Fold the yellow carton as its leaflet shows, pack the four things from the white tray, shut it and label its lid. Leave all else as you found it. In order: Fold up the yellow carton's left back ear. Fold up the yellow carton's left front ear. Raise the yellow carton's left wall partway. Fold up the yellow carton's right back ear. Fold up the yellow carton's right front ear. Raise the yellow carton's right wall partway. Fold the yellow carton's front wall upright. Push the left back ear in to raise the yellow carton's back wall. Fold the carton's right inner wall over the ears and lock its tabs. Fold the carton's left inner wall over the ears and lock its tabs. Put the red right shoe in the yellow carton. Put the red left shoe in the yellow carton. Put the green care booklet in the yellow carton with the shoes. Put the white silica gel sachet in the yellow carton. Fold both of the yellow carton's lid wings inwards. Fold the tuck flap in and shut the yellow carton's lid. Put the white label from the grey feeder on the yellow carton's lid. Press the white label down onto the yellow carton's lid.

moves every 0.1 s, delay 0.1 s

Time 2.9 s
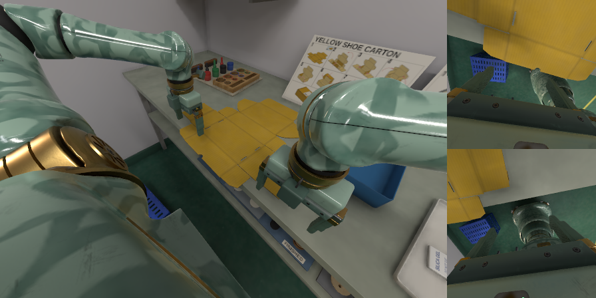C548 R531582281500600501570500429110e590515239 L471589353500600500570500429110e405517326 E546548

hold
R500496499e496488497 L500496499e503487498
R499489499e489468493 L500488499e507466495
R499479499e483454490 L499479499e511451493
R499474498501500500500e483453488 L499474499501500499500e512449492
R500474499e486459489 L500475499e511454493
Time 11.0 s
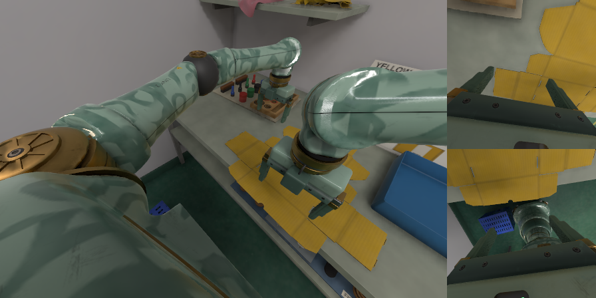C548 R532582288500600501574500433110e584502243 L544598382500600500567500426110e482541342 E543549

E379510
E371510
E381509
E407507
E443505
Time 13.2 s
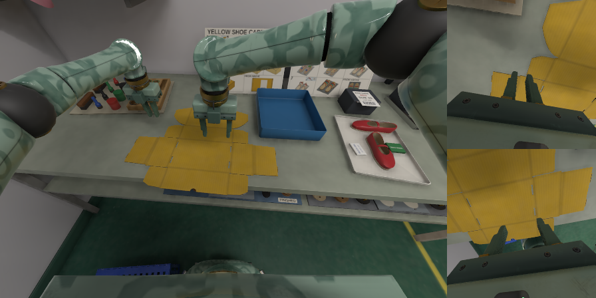C552 R495592336500600500600500494062e558519305 L429605372499600500600501492018e412544301 E500552

R504536518501502500500 L500509500
R501525507 L500505500
R500509502
hold
hold
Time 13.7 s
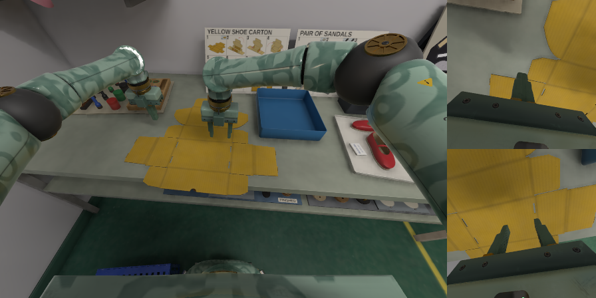C552 R497605345500600500600500492052e555530306 L429609372500600500600500491000e413546301 E500552

hold
hold
R500499499
hold
R500499499
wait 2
R501515499 L501515499
R501531498500501500500 L503531499
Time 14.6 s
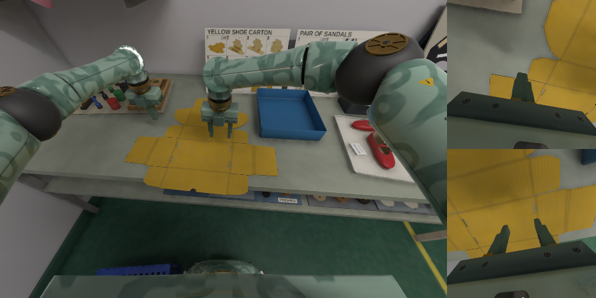C552 R497605345500600500600500492052e555530307 L429609372500600500600500491000e413546301 E500552

R501541498 L504539499
R501538499 L502535500
R501529498 L501525499
R501518499 L500513499
R500512499e495505500 L500507500
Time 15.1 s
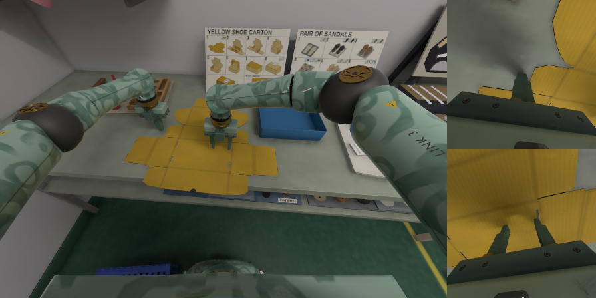C552 R497622344500600500600500491052e554541307 L431625371500600499600500491000e418555302 E500552

R500511499 L500507500
R500508500
hold
hold
L506504499
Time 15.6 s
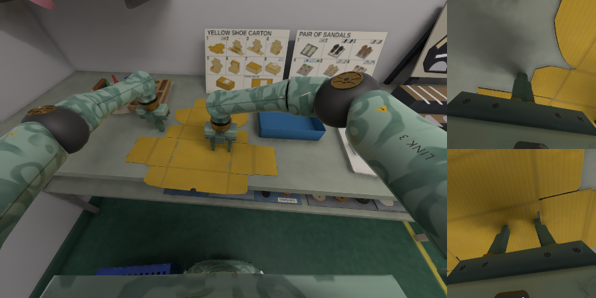C552 R497625345500600501600500491052e553542308 L430626373500600500600500491000e419556303 E500552

L512501498
L514501498
L509500499
L504500500
L504498500499500497500
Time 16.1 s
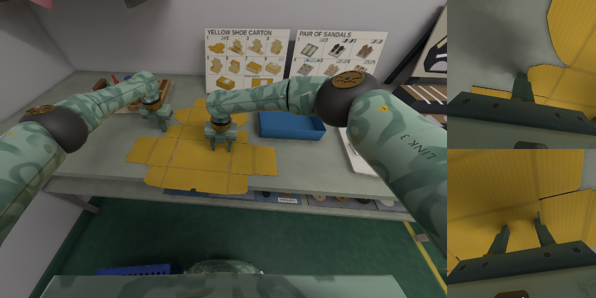C552 R497625345500600500600500491052e553542308 L434626372499600500600501491000e419556302 E500552

L504493501499501495500
L505487501499501493500e494492498
L507483500499500491500e491490499
L509482500499500490500
L511484500499500489500
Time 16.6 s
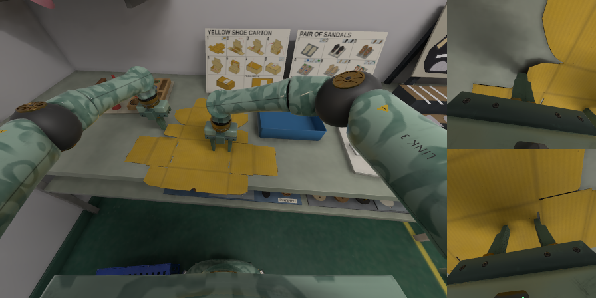C552 R497625345500600500600500491052e553542308 L435622372507600499599493491000e417554302 E500552

L514485500499500489500
L516487499499500490500
L518491499499500492500
L521497499499500495500
L523501499
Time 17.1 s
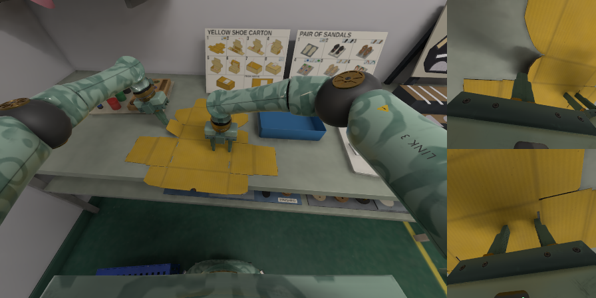C552 R497625345500600501600500491052e553542308 L440614371523597498597476491000e414552302 E500552

R500508500 L524503498500500502500
L526505498501500505500
L528508498501500508500
L527510498500500508500
L523512498500500505500
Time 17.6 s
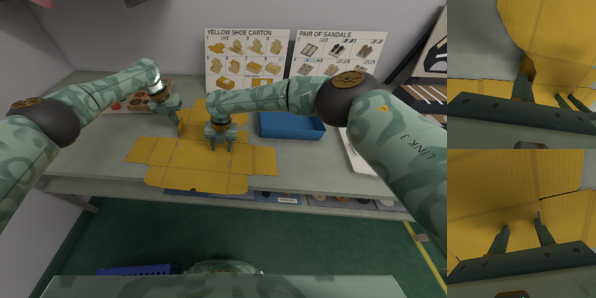C552 R497625345500600500600500491052e553542308 L453616370518598498598482491000e419552303 E500552

L516512499500500502500
L509511500
L503510501
hold
L497501501500500501500
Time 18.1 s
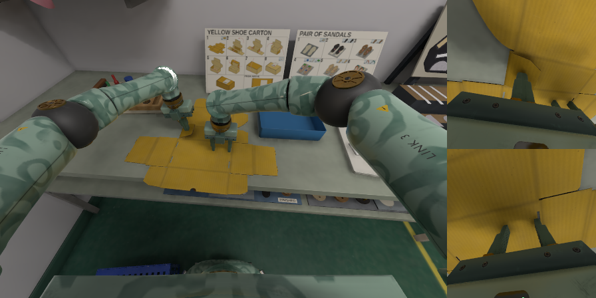C552 R497625345500600500600500491052e553542308 L460622369513599499599486491000e425554304 E500552

L485489502501500506500
L470479503501500510500
L457480505501500508500e482483499
L452489504500500504500
L452495495
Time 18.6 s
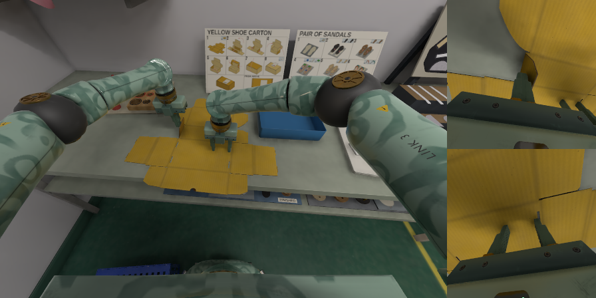C552 R497625345500600500600500491052e553542308 L450616370504600500600496491000e420550304 E500552

L457498484
L469500470500500501500
L481502458
L489503451499500501500
L492503449
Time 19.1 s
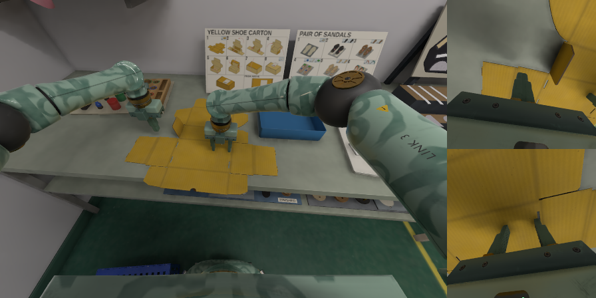C552 R497625345500600500600500491052e553542308 L431614359502600501600498491000e398548294 E500552

L494503449
L494504450e470494472
L494506450499500501500
L495509451
L498518455
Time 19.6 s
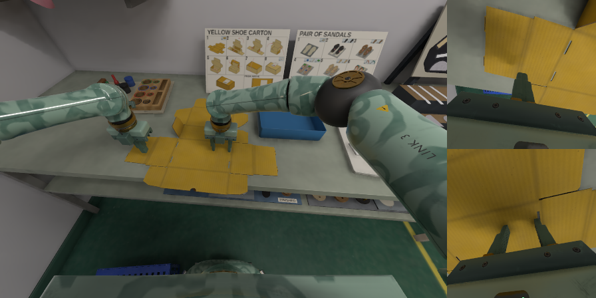C552 R497625345500600500600500491052e553542308 L427616333500600501600500491000e380545279 E500552

L500525462
L501522477
L501514492
L500509500
L500507501
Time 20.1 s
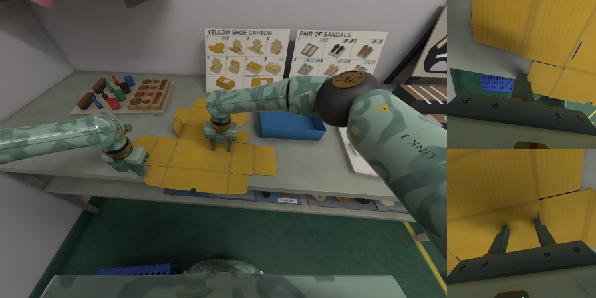C552 R497625345500600500600500491052e553542308 L427625317500600501600500491000e374548270 E500552

L500505501
hold
hold
L503501501499500500500
L505500501
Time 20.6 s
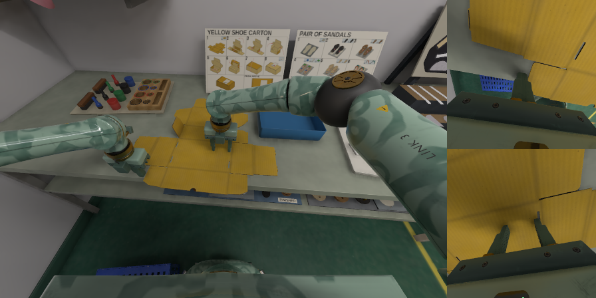C552 R497625345500600501600500491052e553542308 L426626317500600500600500491000e374549271 E500552

L507500501
L505500501
L504499501
L504497501500500497500
L504492501500500494500
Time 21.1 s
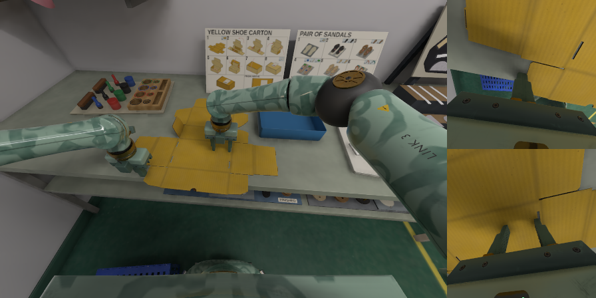C552 R497624345500600500600500491052e553542308 L428626317499600500600501491000e376549272 E500552

L505488501500500492500
L506484501500500491500
L508483501499500490500
L511483501499500490500
L513485501499500490500
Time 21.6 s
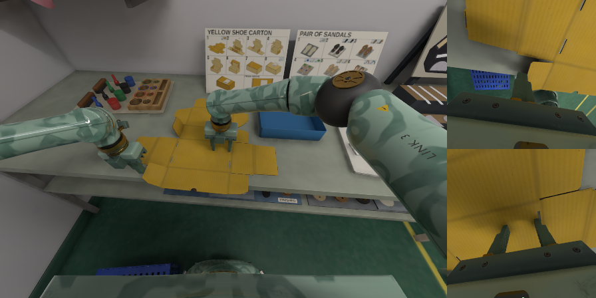C552 R497625345500600501600500491052e553542308 L430619317513599498599487491000e373547268 E500552

L516488501500500490500
L518492501500500492500
L520496501500500495500
L522501500
L524503498500500502500
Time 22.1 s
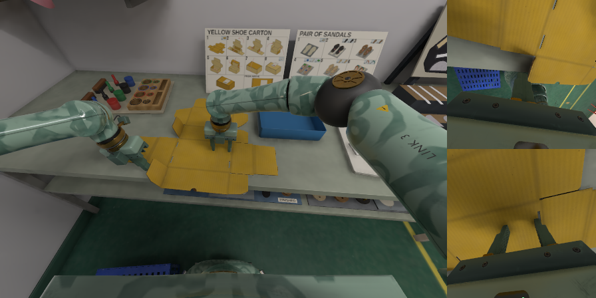C552 R497624345500600500600500491052e553542307 L438614316525597497596475491000e372547267 E500552

L526506497500500505500
L528508498501500508500
L527509498501500508500
L522511498500500505500
L515512499500500502500
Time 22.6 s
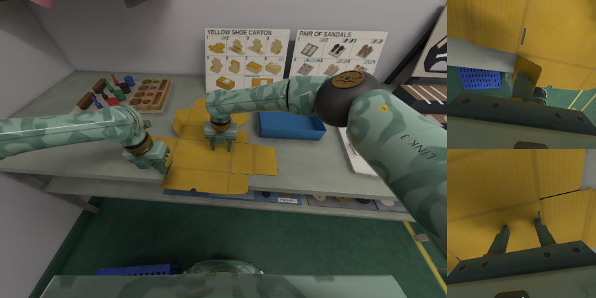C552 R497624345500600500600500491052e553542307 L451618315514599499599486490000e380548279 E500552

L508512500
L504509500
L501506501
L497501501500500501500
L485488502500500506500
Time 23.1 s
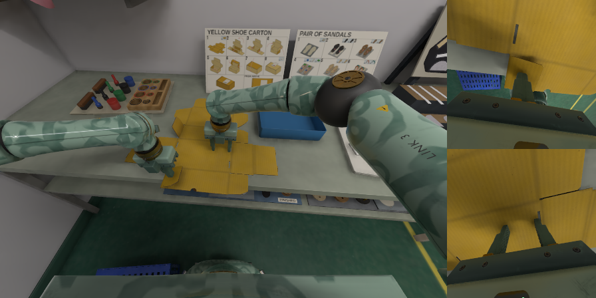C552 R497625345500600501600500491052e553542307 L454622315513599499599487490000e384550282 E500552

L470478503501500510514
L458480505
L452489507500500502528
L450495513e480493474
L453498520500500500514
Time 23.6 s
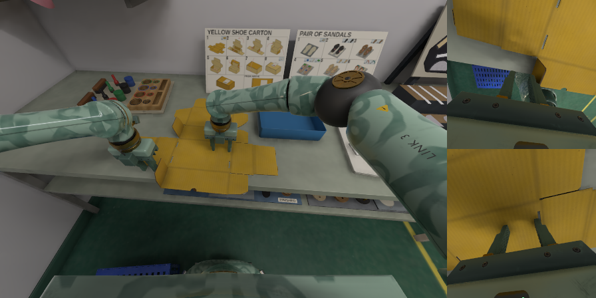C552 R497625345500600501600500491052e553542308 L436615317505600500599495490028e377545275 E500552

L459500530
L465503537500500499514
L470505543
L474508544500500500514
L483518541501500500500
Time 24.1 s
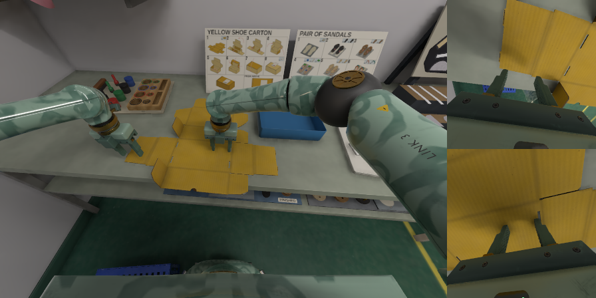C552 R497624345500600501600500491052e553542307 L416616333506600499599494490069e375545272 E500552

L492527534501500499500
L498524520
L500514508
L501509502
L501508501
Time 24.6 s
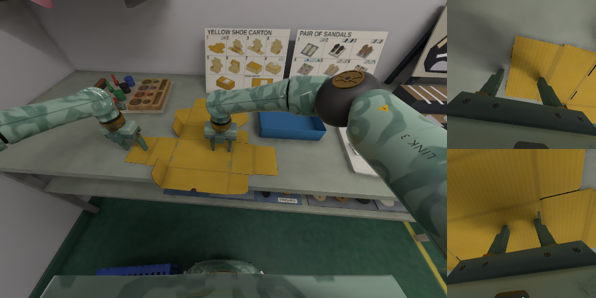C552 R497625345500600501600500491052e553542307 L413625344507600499599493490070e382550280 E500552

hold
hold
L506502500
L511500499
L512500499500499499500
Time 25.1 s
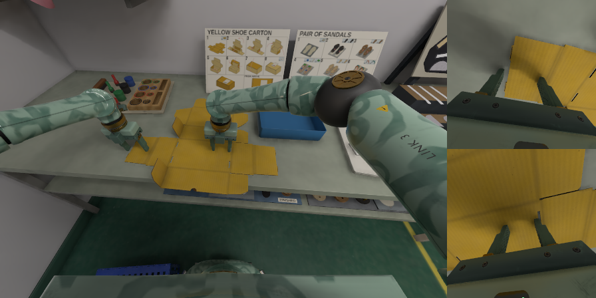C552 R497625345500600501600500491052e553542308 L414625344506600499599494490070e382550280 E500552

L507500500
L505499500
L505497500
L505493500
L505490500499500499500
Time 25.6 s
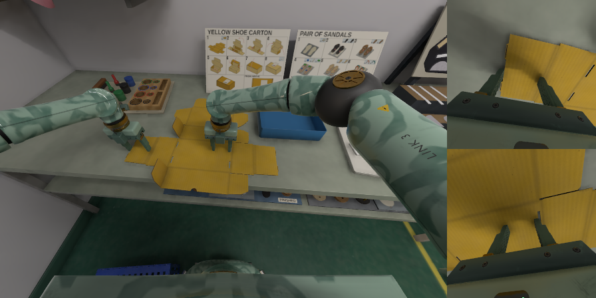C552 R497624345500600500600500491052e553542307 L416625344506600500599494491071e383550281 E500552

L506487500499500501500
L508486500500500502500
L510486500500500503500
L511486500500501503500
L513486500500501504500
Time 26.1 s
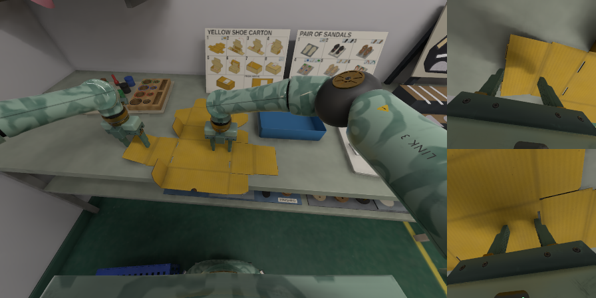C552 R497625345500600501600500492052e553542308 L417618344500600500600500492071e383547281 E500552

L515487500500500503500
L516488500500500503500
L517491499500501503500e507490507
L517493499500501502500
L515495499500500501500
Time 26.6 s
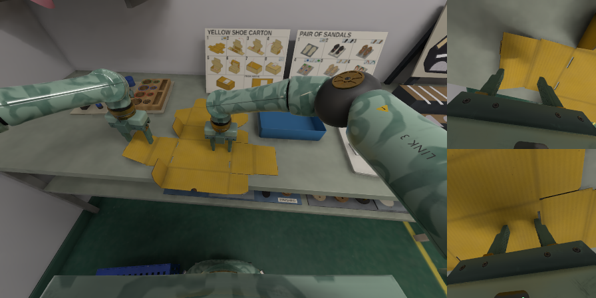C552 R497625345500600501600500491052e553542308 L423611344492600500599508491070e386542285 E500552

L508497500
L502499501500500500500
L500500501
hold
L497501501500500499500
L483504503499500492500
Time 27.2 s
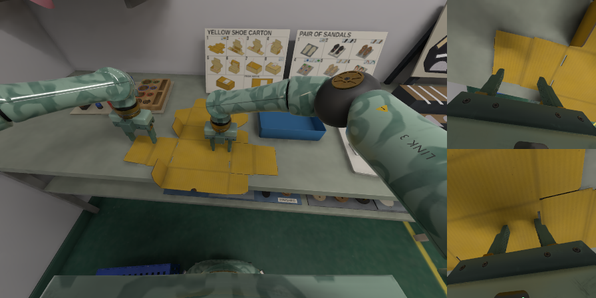C552 R497625345500600501600500491052e553542307 L426610343491600501599509491070e387541286 E500552

L468510504499500485500
L467521504499500481500
L476528503499500481496
L489524503498500481500
L498515501498500481490
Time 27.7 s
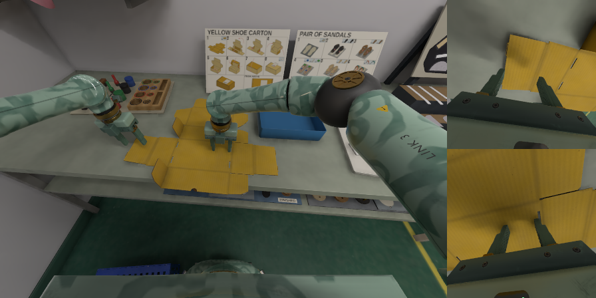C552 R497625345500600501600500491052e553542308 L415618344516599498598484491066e381548279 E500552

L503504501499500481500
L505496501499499482488
L507490501499499481500
L509487500498500481482
L513485499498500482500
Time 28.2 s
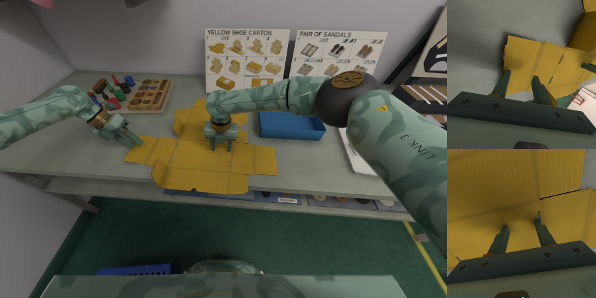C552 R497625345500600501600500491052e553542307 L416619344548587496587452492044e380554277 E500552

L516487500499500484486
L513499499499500492500
L509509500500500500488
L504508500500500504500
L501498500500500505500
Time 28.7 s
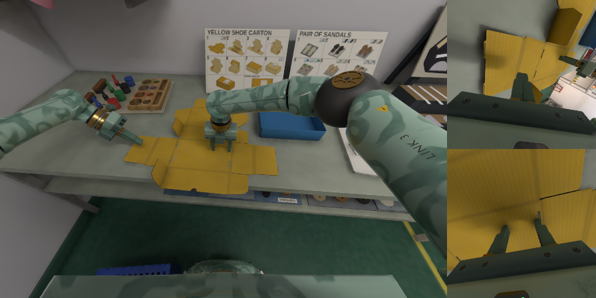C552 R497625345500600501600500491052e553542307 L422616344565576494576435493000e380557277 E500552

L504483500501500509500
L511473499501501513500
L520467499501501516500
L526467498501500518500
L532470497501500519500
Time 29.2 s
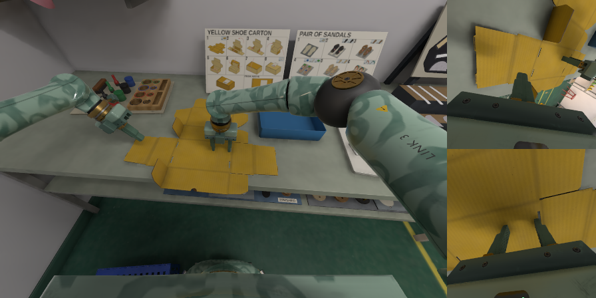C552 R497625345500600501600500491052e553542308 L427607343549587495587450492000e379549277 E500552

L537476496501500519500
L541484496501500519500
L542490497501500519500
L541497497501500519500
L539503497501500519500
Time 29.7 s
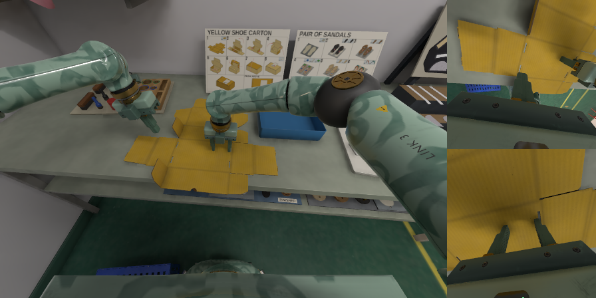C552 R497625345500600501600500491052e553542308 L446596342516599499598484491000e388538288 E500552

L535508497501500518500
L529510498501500516500
L518507499500500510500
L508504500500500505500
hold
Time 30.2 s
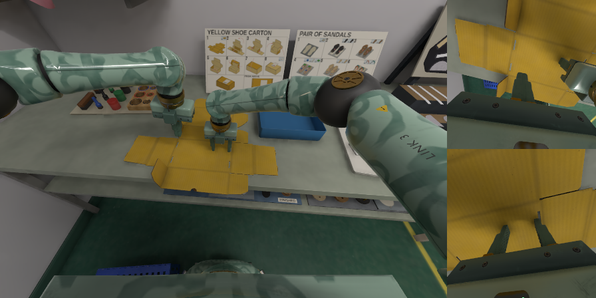C552 R497625345500600500600500491052e552542307 L462598340487599501599513491000e408532300 E500552

L498500500500500499514
L489494502499500493500
L479488503499500486529
L471483504499500482500
L467480504498500481512
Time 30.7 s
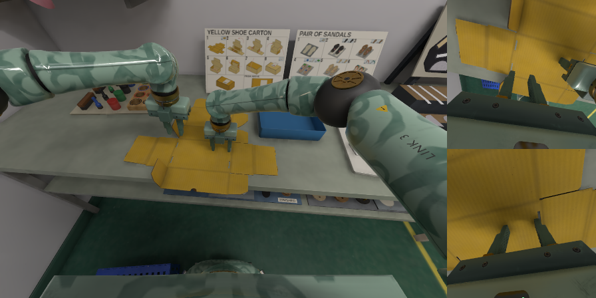C552 R497625345500600500600500491052e552542307 L458596341495600500599505491031e402533297 E500552

L464476505498500481500
L463473505499500482500
L478471503499500489500
R501505500 L500475502
R505487502 L523494505500500505500
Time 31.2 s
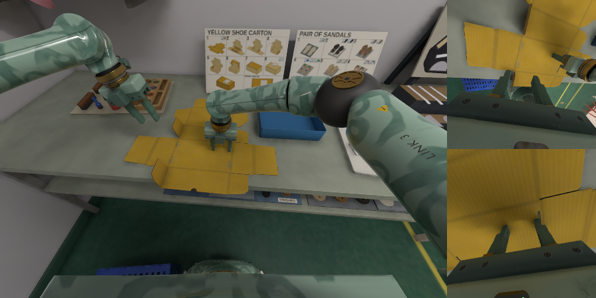C552 R497625345500600501600500491052e553542308 L442583342525597498596475491043e385534284 E500552

R512469506500501500479 L535515509500500511503
R526468514 L537531510501500513500
R541482520500500500464 L531539509501500513503
R549495525 L520547508501500512500
R550499526499500500495 L513551507501500510500
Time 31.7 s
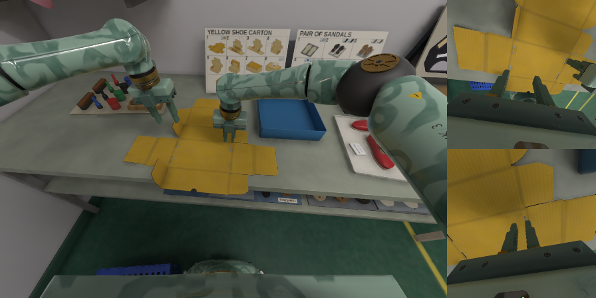C552 R507615350500600501600500491005e561536308 L456591346509600498599491491049e399534295 E500552

R550501525 L509552505501500506500
R546500523 L508549504e514523506
R530501515 L505532502
L502513501501500500503
L499501499
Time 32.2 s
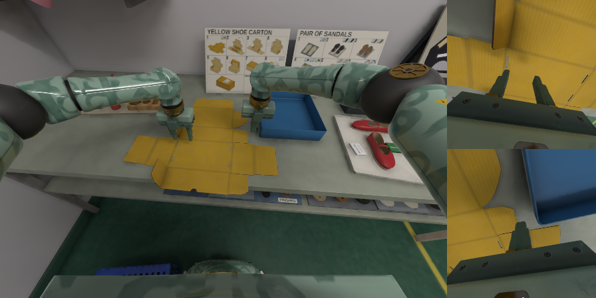C552 R530615362499600499600501491000e573539306 L461614348500600499600500491049e409544300 E500552

hold
hold
hold
hold
R482498490500500500513e492493501 L479500498500500499503
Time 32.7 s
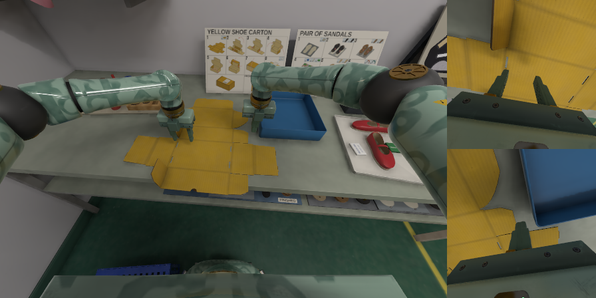C552 R530615362500600500600500491000e573540306 L461615348500600500600500491052e409544300 E500552

R463498480500500500526 L458500497500500498506
R453498475 L446501495
R454499475500500500513 L446501495500500498504
R455499476500500500500 L448500496500500498500
R456502477500500500513 L448500496500500498504
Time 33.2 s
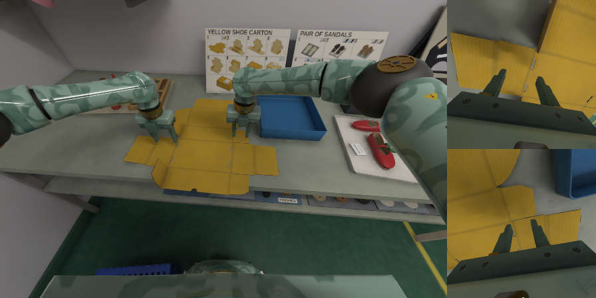C552 R514614353500600500600500491039e565536307 L442615347502600500600498491062e395545292 E500552

R463513480 L447501495
R473525485 L449504496500500499503
R487525492 L461516497500500499500
R496518497 L474527497500500498500
R500513500 L487524498
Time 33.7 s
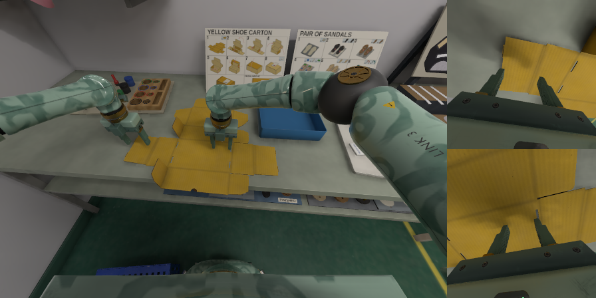C552 R497622344500600500600500491052e554541307 L416618345506600499599494491069e383547281 E500552

R500511500 L495514499
R501509500 L500507500
L500507501
L500505501
hold
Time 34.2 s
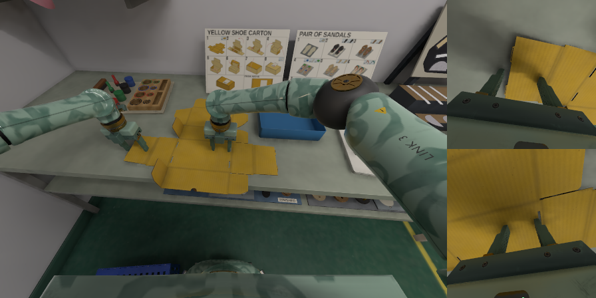C552 R497625345500600500600500491052e553543308 L413626345507600499599493491069e382551280 E500552

L500504501
hold
L501503501
L506501501
L511500500
L512499500
